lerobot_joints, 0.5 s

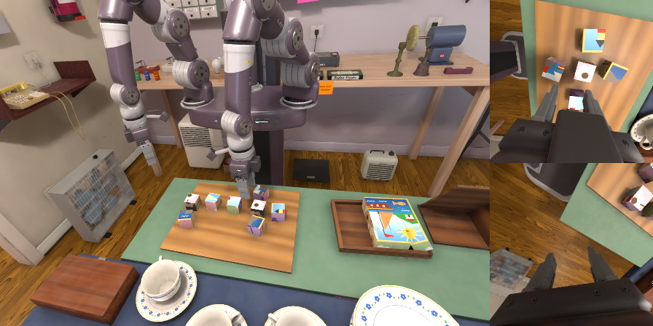R joints 26 14 19 133 -1 13 24, 288 -303 901, 0 0 -100, 76 64 0, 60. L joints -26 44 -6 130 -10 13 121, 355 52 849, 0 4 -100, 100 -8 0, 49. Torso joints 690. Base. Camera 894 202 1357, -78 -22 -59, -20 98 -9
{"right_j1.pos": 26.5, "right_j2.pos": 14.5, "right_j3.pos": 19.0, "right_j4.pos": 133.0, "right_j5.pos": -0.7, "right_j6.pos": 13.3, "right_j7.pos": 24.1, "right_grip.pos": 63, "left_j1.pos": -26.4, "left_j2.pos": 44.4, "left_j3.pos": -6.2, "left_j4.pos": 129.6, "left_j5.pos": -9.7, "left_j6.pos": 13.1, "left_j7.pos": 121.0, "left_grip.pos": 52, "t1.pos": 690.1, "forward.pos": 0.0, "left.pos": 0.0, "turn_left.pos": 0.0}

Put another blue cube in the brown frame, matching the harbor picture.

{"right_j1.pos": 26.5, "right_j2.pos": 14.5, "right_j3.pos": 18.9, "right_j4.pos": 133.0, "right_j5.pos": -0.5, "right_j6.pos": 13.4, "right_j7.pos": 23.9, "right_grip.pos": 63, "left_j1.pos": -41.8, "left_j2.pos": 52.6, "left_j3.pos": -9.0, "left_j4.pos": 111.9, "left_j5.pos": -13.2, "left_j6.pos": 30.0, "left_j7.pos": 137.2, "left_grip.pos": 52, "t1.pos": 690.1, "forward.pos": 0.0, "left.pos": -0.1, "turn_left.pos": 0.0}
